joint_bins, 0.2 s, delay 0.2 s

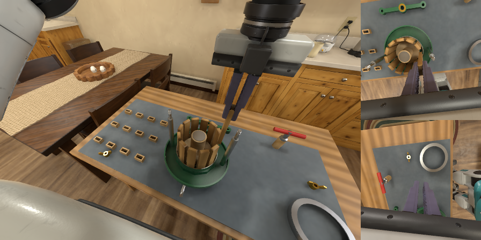R joints 148 62 -124 107 -61 101 -29, 380 -330 313, 0 0 -100, -93 36 0, 12. L joints 124 7 -97 83 124 -92 -110, 401 -28 309, 0 0 -100, -9 -100 0, 10. Torso joints 369. Base. Head 17 46. Camera 147 23 520, 67 21 -72, 29 -96 0

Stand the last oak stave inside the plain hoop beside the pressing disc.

128 128 128 127 128 128 128 23 119 128 120 137 119 140 132 0 127 128 128 128 128 128
